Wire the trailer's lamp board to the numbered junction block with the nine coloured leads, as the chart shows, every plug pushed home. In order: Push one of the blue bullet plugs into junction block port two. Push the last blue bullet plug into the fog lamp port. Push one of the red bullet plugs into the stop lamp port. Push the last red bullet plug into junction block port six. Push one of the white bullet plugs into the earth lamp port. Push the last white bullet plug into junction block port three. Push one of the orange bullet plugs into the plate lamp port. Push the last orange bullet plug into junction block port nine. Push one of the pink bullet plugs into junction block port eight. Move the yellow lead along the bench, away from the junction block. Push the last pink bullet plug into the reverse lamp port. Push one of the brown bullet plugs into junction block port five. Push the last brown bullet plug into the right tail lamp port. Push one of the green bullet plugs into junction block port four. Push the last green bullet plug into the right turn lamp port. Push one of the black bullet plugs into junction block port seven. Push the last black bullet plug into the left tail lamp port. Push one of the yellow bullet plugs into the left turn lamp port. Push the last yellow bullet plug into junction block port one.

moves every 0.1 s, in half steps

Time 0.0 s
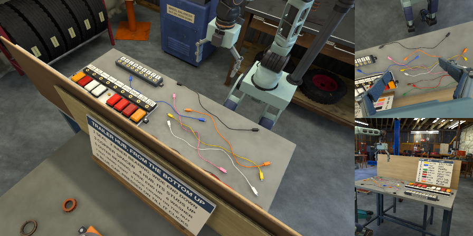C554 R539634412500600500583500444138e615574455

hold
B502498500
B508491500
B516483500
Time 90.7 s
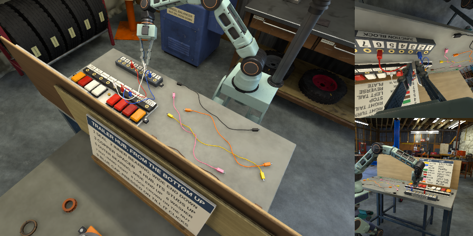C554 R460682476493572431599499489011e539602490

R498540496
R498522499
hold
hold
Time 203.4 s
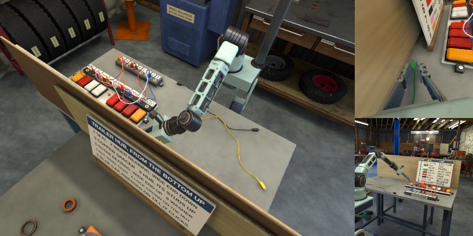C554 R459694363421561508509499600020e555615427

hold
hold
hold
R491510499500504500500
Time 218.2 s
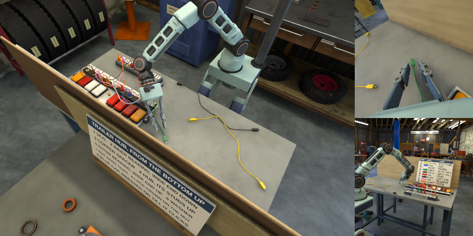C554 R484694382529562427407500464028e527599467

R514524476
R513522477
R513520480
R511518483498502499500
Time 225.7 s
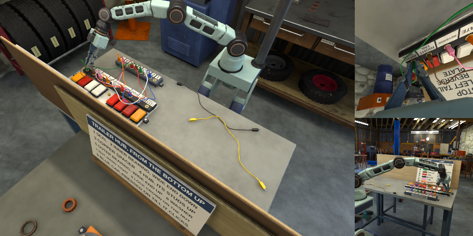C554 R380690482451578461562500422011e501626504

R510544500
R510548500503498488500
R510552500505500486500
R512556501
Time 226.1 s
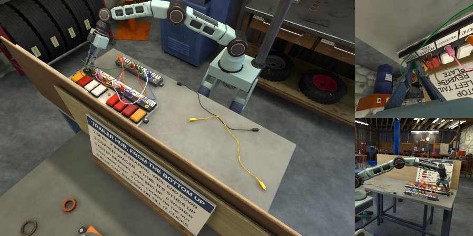C554 R381691482452579462562500422011e500627503

R512560501505498486500
R512562501506498485500
R511566498
R513570499506498485500
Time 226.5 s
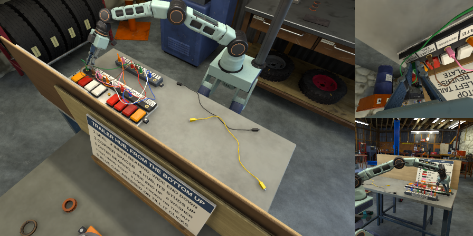C554 R381691482452579462562500422011e500627503

R513574499507498483500
R494508498500500500500
hold
R494508498
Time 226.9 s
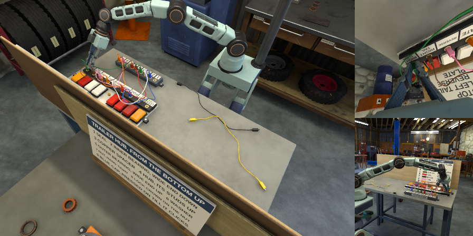C554 R381691482453579462562500422011e501626504

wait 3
R496506499
R496502499
hold
hold
R494498498
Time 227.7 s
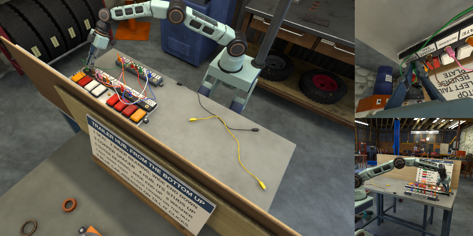C554 R381691482453579462563499422011e501626504

R494494498
R494490498
R494484498499500504500
R491480499498500506500
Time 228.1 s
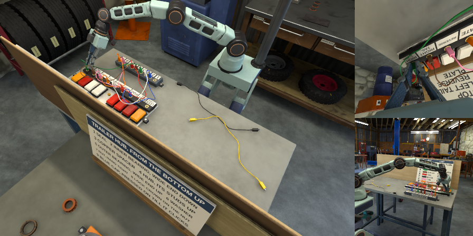C554 R381691482454580462563499422011e500627503

R491474499497502508500
R493468500498500506500
R497464501
R497464501498500506500
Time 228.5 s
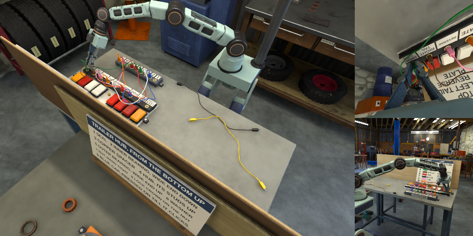C554 R380691482455581463563499422011e500627503

hold
hold
hold
hold
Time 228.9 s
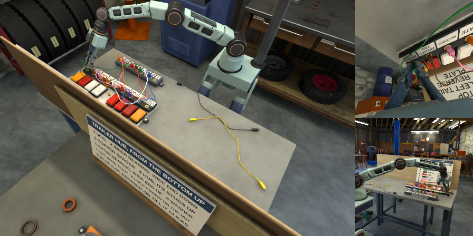C554 R380691482455581463563500422011e500628503

R501468503494500508500
R501468503493500510500
R502470504491500513500
R512502508493500507500
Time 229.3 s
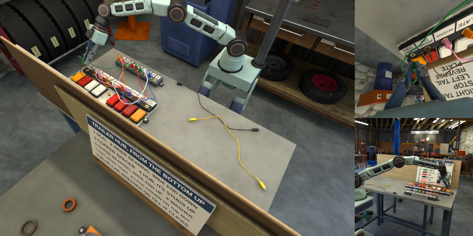C554 R380684482449576460563501422011e502623505

R507526504494500506500
R508514503493500507500
R508508503494500506500
R503510502498498503500
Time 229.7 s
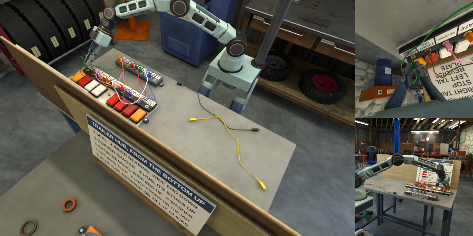C554 R381687483445571456562500422011e505619509

R502514501500498500500
R502514501
R503514499501500498500
R503514499502500497500
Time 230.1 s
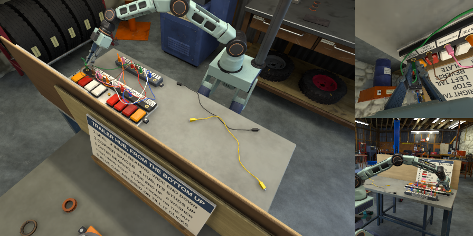C554 R381689483445571456563500422011e505620509

R503512499
R503512499501500496500
R503516499
R504520501503500495500
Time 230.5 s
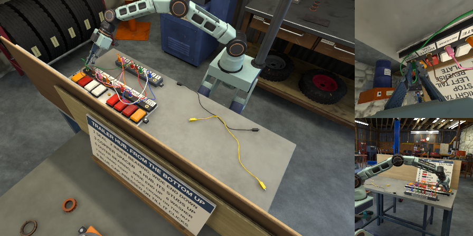C554 R381690483446572456563500422011e504621509

R504526501
R506530502503500492500
R506536502
R506540502504500491500
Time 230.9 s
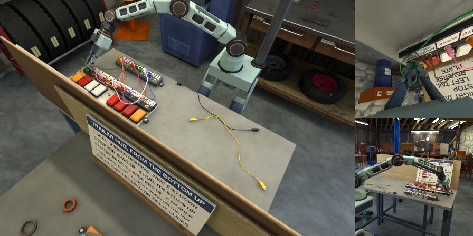C554 R381691483446572457562500422012e504621508

R507540500504498491500
R507544500505498489500
R509550501
R509554501505500486500
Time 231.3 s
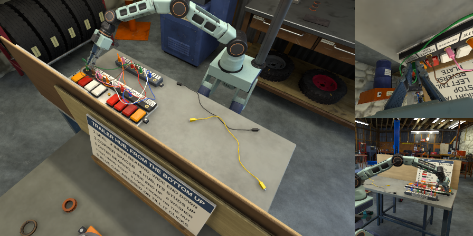C554 R382691483446572457563500422012e504621508

R507556500
R507560497506498487500
R508564498507498486500
hold
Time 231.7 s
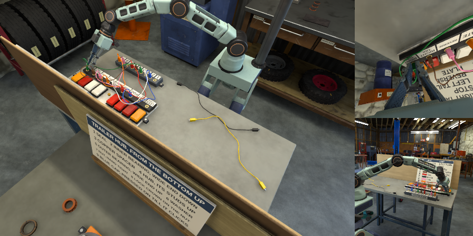C554 R382691483447573457562500422011e503621508

R508560498
R494508498501500498500
hold
hold
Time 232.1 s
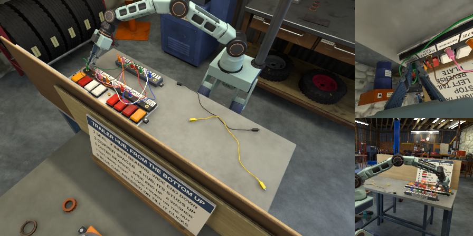C554 R382691483447574457563499422011e504621508

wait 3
R494506498
R494502498499502502500
R493496500
R493492500499500504500
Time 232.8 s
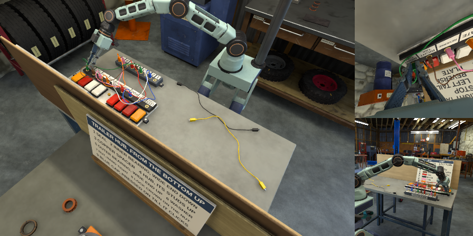C554 R382691483448574457563499422011e504621508

R491486499
R491480499498502506500
R494476498499502504500
R496470499501500503500
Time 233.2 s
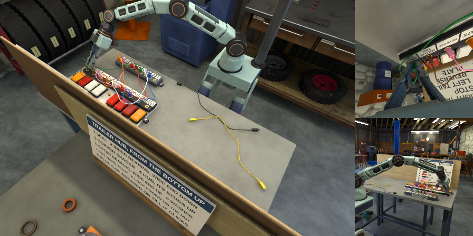C554 R381691483448574458563499422011e504621508

R497470501
hold
hold
hold
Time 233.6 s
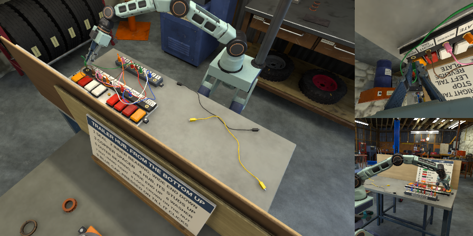C554 R381687483447573457563500422011e504620508

hold
hold
hold
R498500499503500495500
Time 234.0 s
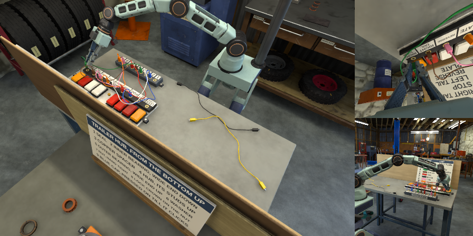C554 R381687483447574458563500422011e504620508

R498500496506500492500
R498502496508500488500
R498502499508500488500
R497500498508500488500
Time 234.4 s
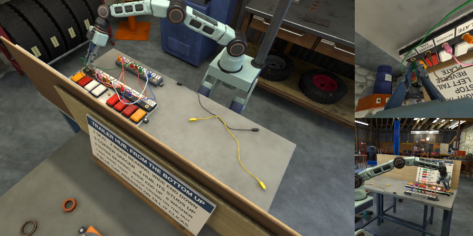C554 R381687482454580462563499422011e501626504

R497500498509500490500
R498502496508500491500
R499500497506500492500
R498504499503500495500e474578499
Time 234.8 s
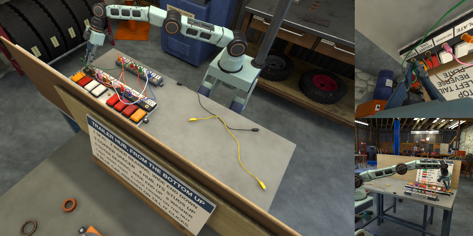C554 R380687482460585467563499422011e496639502

R501508498502500497500e483574500
R502508497e489542502
R503510499501500498500e498502499
R503512499e499480497
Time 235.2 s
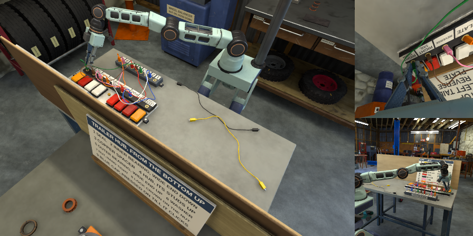C554 R381689482461586468563499422011e494648501

R502514501501500498500
R504518501
Re493514500
R502520501
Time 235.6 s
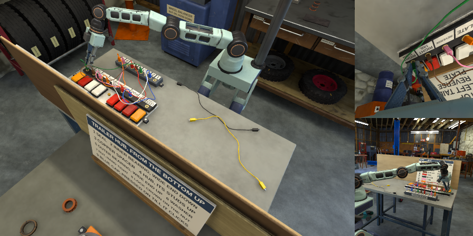C554 R381689482460586468563500422011e494646501

hold
hold
R504516501e502482497
R504512501
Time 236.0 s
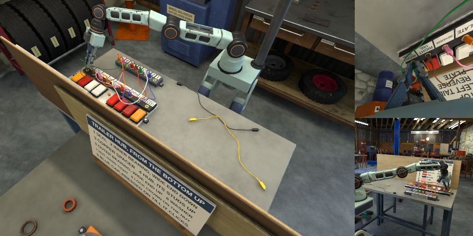C554 R381689482460586467563500422011e494646501

R503508499
R503502499501500498500e498494499
Re497504501
Re493524503
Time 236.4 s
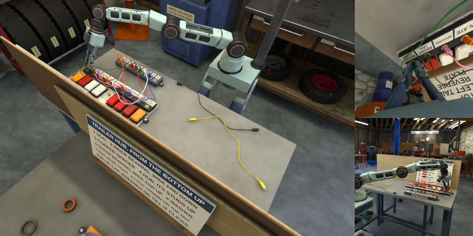C554 R381689481461586468563500422011e495645501

hold
hold
hold
R502490501e507466497
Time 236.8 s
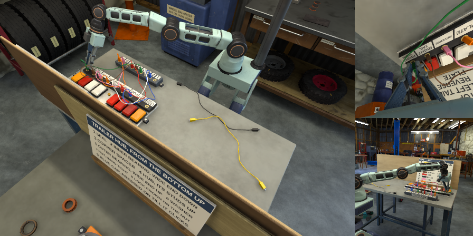C554 R381689481461586468563499422011e494648501

R506482502e511444495
R506482502e507462497
hold
hold
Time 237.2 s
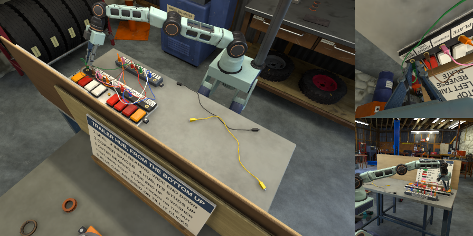C554 R382687482461586468563499422011e496640501

R500498500
hold
R504498498 B500498500
R507500497 B501496500
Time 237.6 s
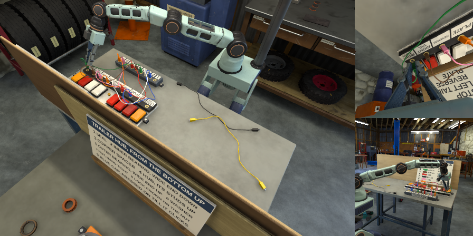C554 R382686482461586468563500422011e496638501

R512500496 B502494500
R516502494 B502492500
R520500492 B502490500
R524500492 B503488500
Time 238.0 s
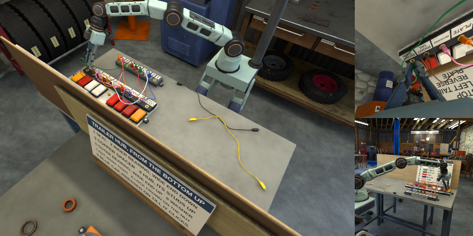C554 R382686482461586468563500422011e497627500

R527500489 B504487500
R527498489 B504486500
R528498490 B503485500
R530500491 B503485500
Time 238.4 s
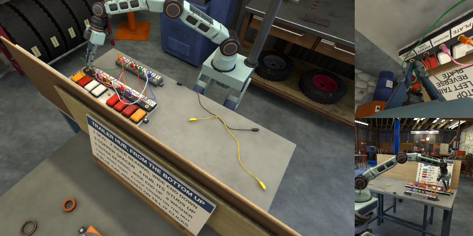C554 R382686482461586468563500422011e497617501

R528500490 B504485500
R527500489 B504486500
R526500491 B503487500
R523500491 B503489500
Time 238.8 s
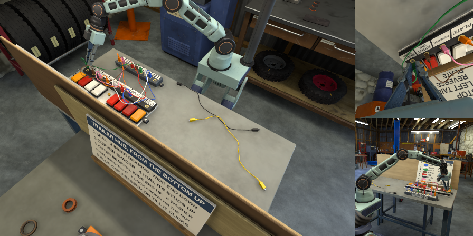C554 R382686482461586468563500422011e496610502

R519500493 B503491500
R514500493 B502492500
R511498495 B501494500
R506500499 B501497500
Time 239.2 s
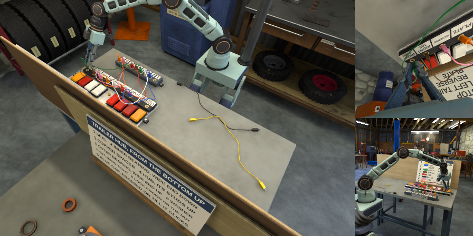C554 R382686482461586468563500422011e495607503

R503500499
hold
hold
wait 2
R496504499
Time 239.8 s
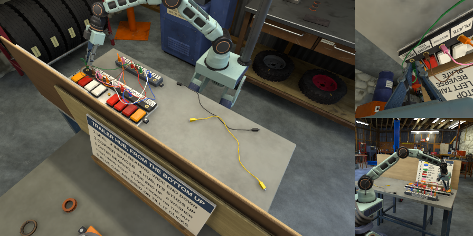C554 R382686481461586468563500422011e495607503

R493506500
R492508502
R492506502
R494508501
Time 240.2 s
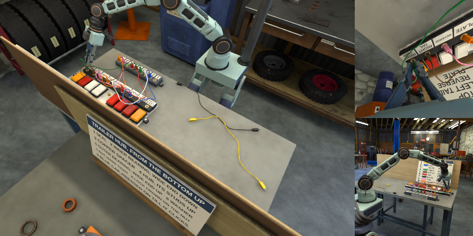C554 R380688482461586468563500422011e493609503

R497510501
R500512500
R500512500
R503512499501500498500
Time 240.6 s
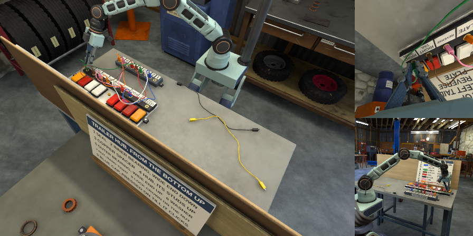C554 R380689482460586468563500422011e493609503

R503518499
R504522501501500496500
R504524501502500494500
R506528502503498492500
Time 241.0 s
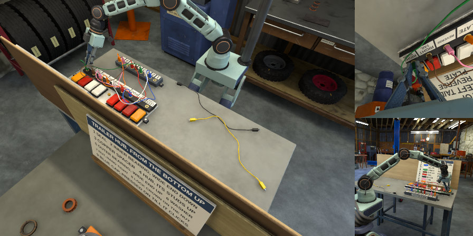C554 R380690482460586468563500422011e493609503

R508532503
R509536501504500491500
R509540501
R511546502505500489500
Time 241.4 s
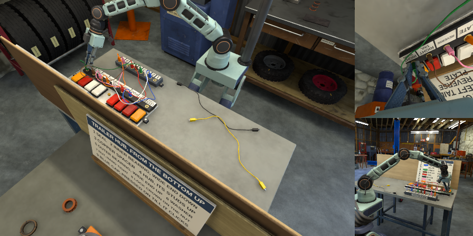C554 R380690482460586468563500422011e492610503

R511550502506498487500
R511552502
R509556501505500486500
R512560501505500486500
